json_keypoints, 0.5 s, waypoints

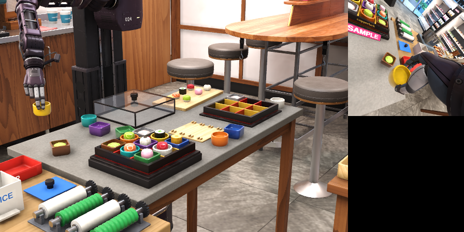R 312 -656 143, 0 0 -100, 79 -62 0, 51, tips 13 7 104, 20 71 106, 6 71 105, -8 35 48, -18 35 43. Base. Camera 1602 -1562 607, -59 74 -32, 78 62 -1
{"arm": {"points": [312.1, -656.5, 263.5, 284.4, -634.4, 143.4, 340.4, -678.4, 143.5], "thumb": [12.8, 7.2, 104.5], "index": [19.8, 71.2, 105.6], "middle": [5.5, 70.8, 105.3], "ring": [-8.0, 34.7, 47.5], "little": [-18.1, 34.7, 43.0]}, "base": [0.0, 0.0, 0.000]}

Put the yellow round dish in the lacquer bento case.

{"arm": {"points": [313.1, -654.5, 263.9, 291.1, -636.8, 143.8, 335.7, -671.9, 143.9], "thumb": [12.8, 19.2, 104.5], "index": [19.1, 65.7, 105.5], "middle": [5.5, 63.9, 104.2], "ring": [-8.9, 35.6, 46.6], "little": [-17.8, 34.8, 43.0]}, "base": [0.1, -0.2, 0.000]}
